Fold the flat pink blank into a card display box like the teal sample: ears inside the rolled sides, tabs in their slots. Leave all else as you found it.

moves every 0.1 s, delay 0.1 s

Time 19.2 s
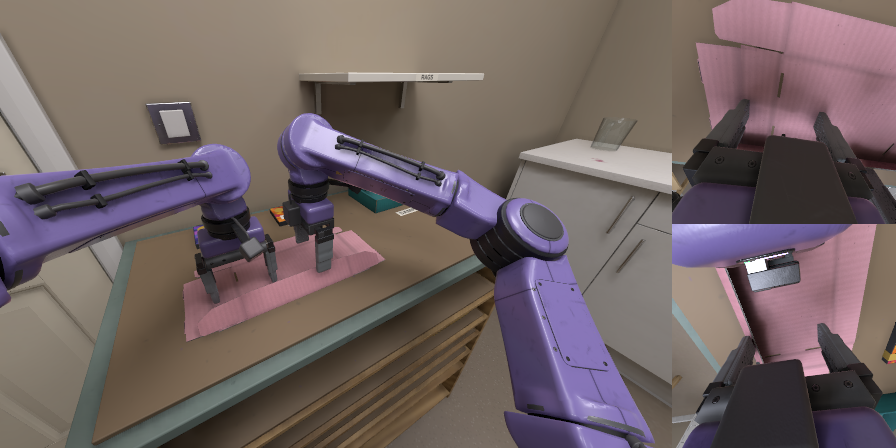C531 R487576350498600503449496586091e564548325 L457584333500600501586500551094e442520251

R497504505
R496494508499500499500
R492487515497500498500
R483491530495500497500
R476503541495500497500e448504502
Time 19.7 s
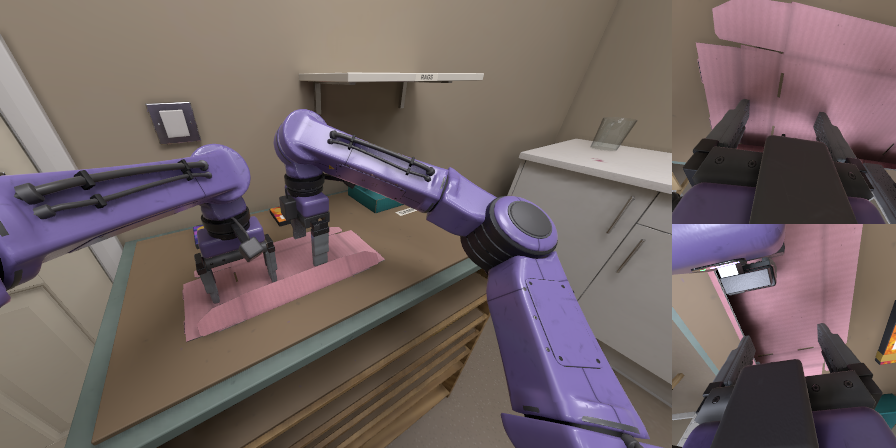C531 R484574354500600501449499586091e560547325 L456584333500600501586500551094e442520251

R476516540e452514505
R481523531499500499500
R490525518500500500500
R496522507
R499515502
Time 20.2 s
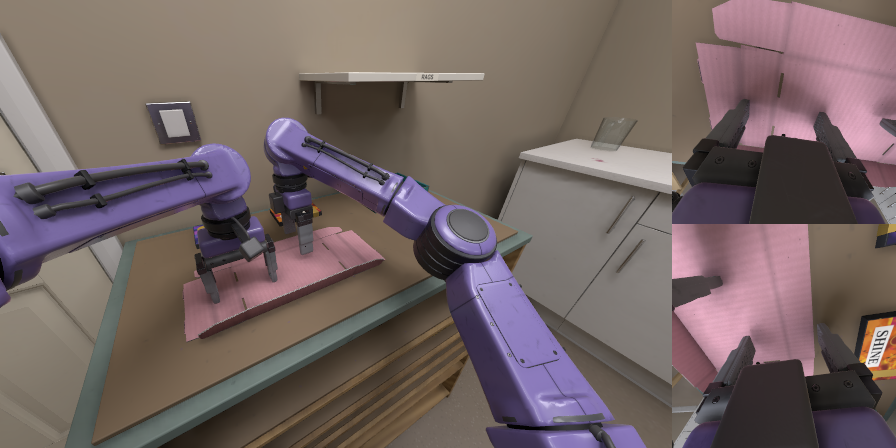C531 R477581367502600496449504586091e543551326 L457584333500600501586500551094e442520251

hold
hold
hold
R502503497
R504503493
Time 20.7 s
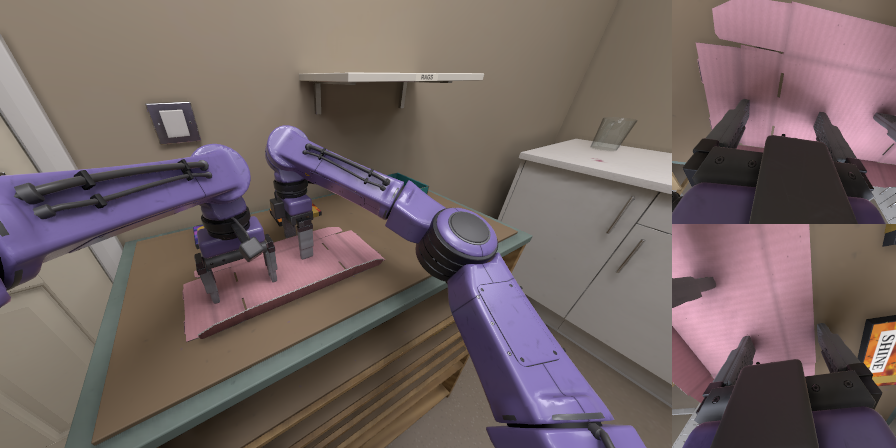C531 R477583367502600497449503586091e544553327 L456584333500600501586500551094e442520251

R505500493
R502496497
R498496502
R495498507
R495504507
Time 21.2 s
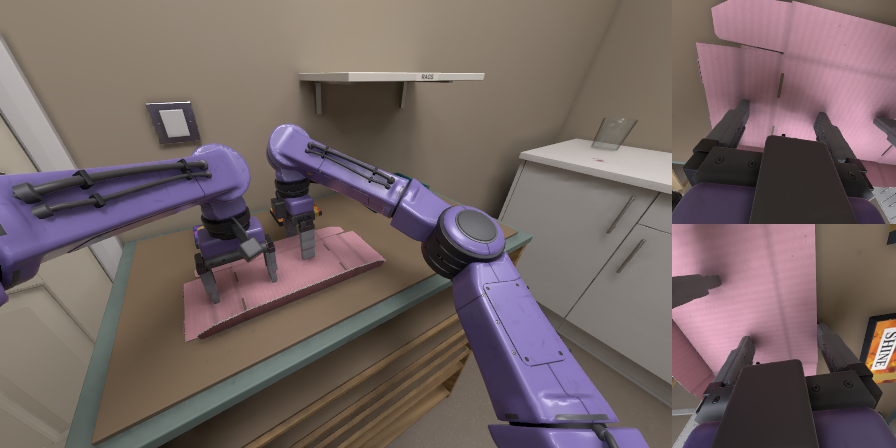C531 R477582365502600497449503586091e546552327 L457584333500600501587500550094e442520251

R498508504
R502508497
R505504493
R505500493
R503496497e501499500
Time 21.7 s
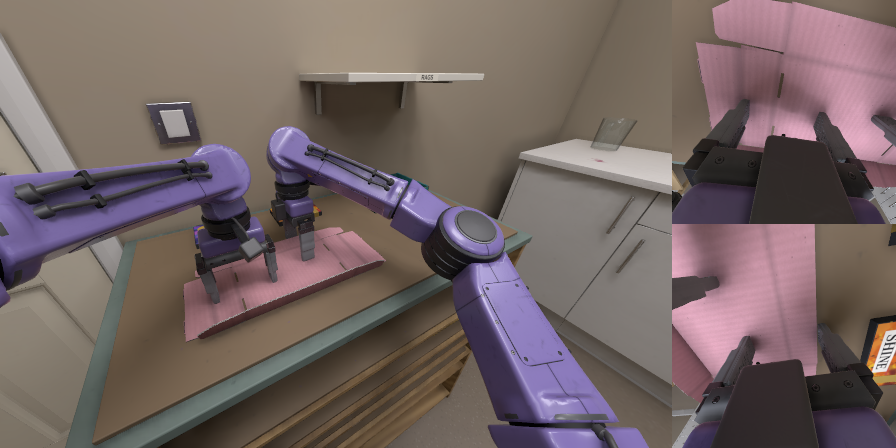C531 R477584365501600498449502586093e546552327 L457584333500600501587500550094e442520251

R502491498
R502488497
R503486495
R505485492
R507485487
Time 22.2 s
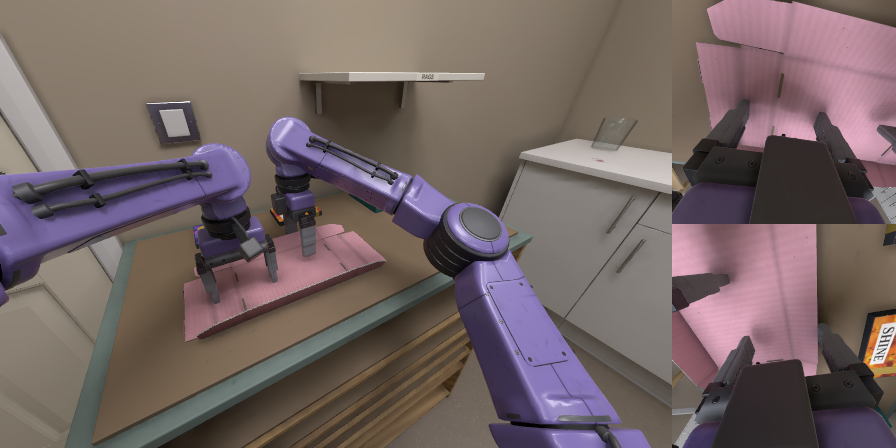C531 R478579364501600498449503586092e547550326 L457584333500600500587500550094e442520251

R510487483
R512492479
R513499477
R513505478e523501500
R512510481
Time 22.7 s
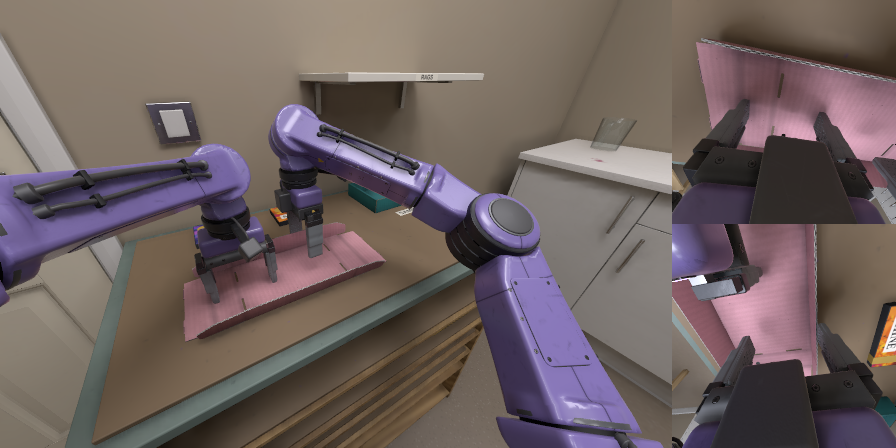C531 R483574355501600498449502586091e554546325 L457584333500600501587500550094e442520251

R509512487
R506512492
hold
R500502501499501499479
R497487511501504500500
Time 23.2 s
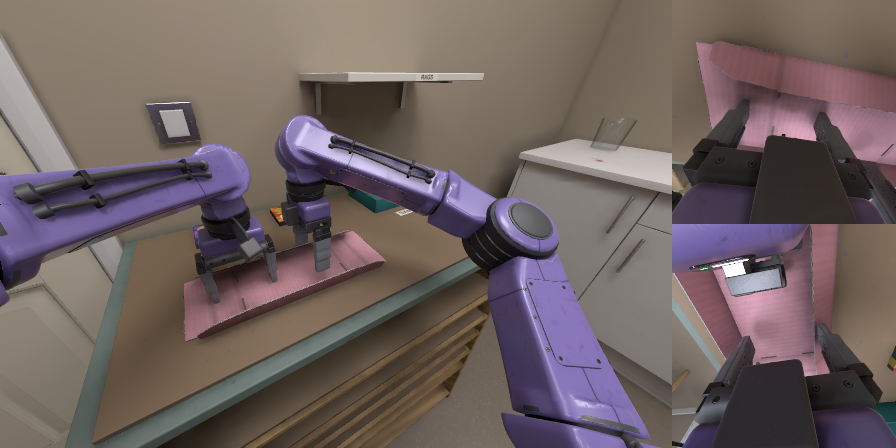C531 R486577350501600498449503586087e561548325 L457584333500600501587500550094e442520251

R495473522503508501460
R500473540505513503460
R506485554506516504460e487501501
R512497563506518505500e490510506
R514503564507519505500e489512507
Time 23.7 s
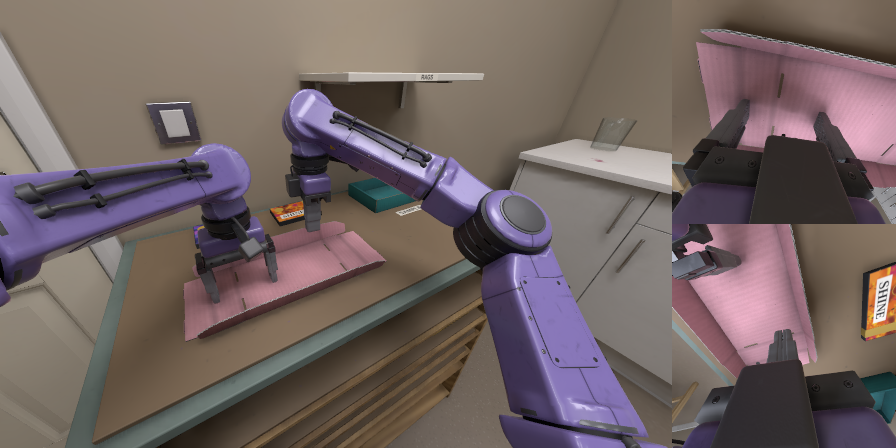C531 R487568365497600504464496593000e556544324 L457583333500600501587500550094e442520251

R513509561507520505500e491513506
R512515555506519505500
R508513538504513504500
R504508520
hold
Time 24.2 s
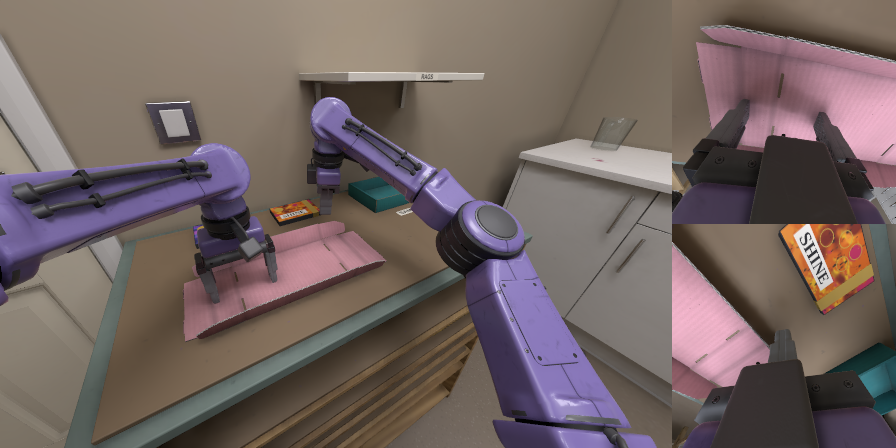C531 R492572387492599512490487599000e551550326 L457583333500600501587500550094e442520251

R499502503501500500500
hold
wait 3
R499502503
R498503503
R498503503
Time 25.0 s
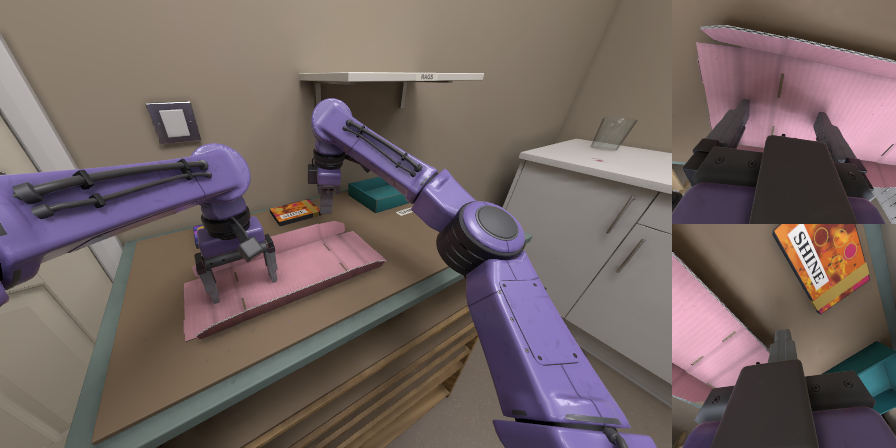C531 R492572388492599514491485598000e552550327 L457583333500600501587500550094e442520251

hold
hold
R501517501500503500500
R505531497499507500500
R514529483497509500500
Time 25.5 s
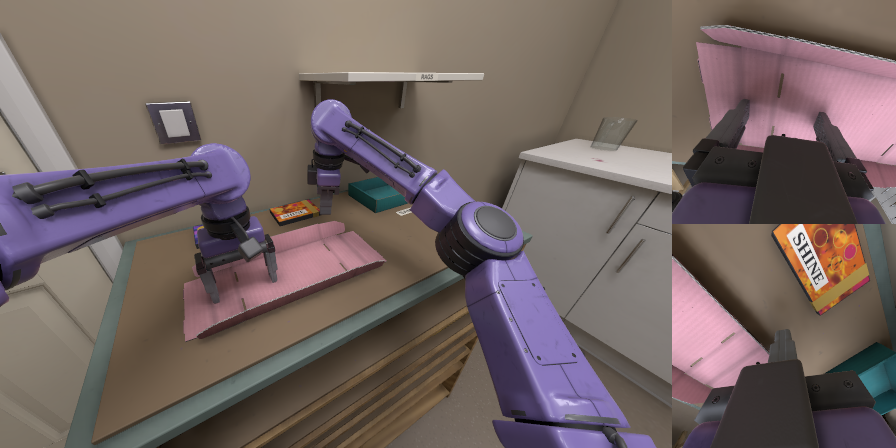C531 R492574388492599514491485599000e552550327 L457583333500600501587500550094e442520251

R520515468495509499500e542502497
R517504460494509499500e535496494
R508502460493510498500e522494494
R493502465493510497500
R482501469493510497500
